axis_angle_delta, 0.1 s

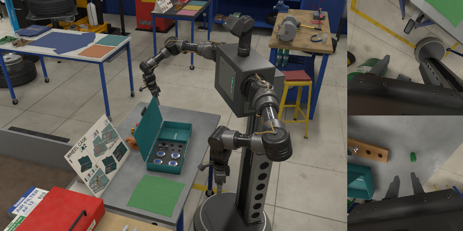R 412 -555 960, -24 8 -97, 0 -100 -9, 30. L 330 451 1071, 0 0 -100, -26 -97 0, 79. Base. Camera 773 1464 2168, -19 -82 -54, -97 24 -2

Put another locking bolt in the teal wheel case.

right position: 2.4 0.0 -0.5; rotation: -0.08 0.29 -0.95 10.0
left position: 0.0 0.0 0.0
base: 0.0 0.0 0.0
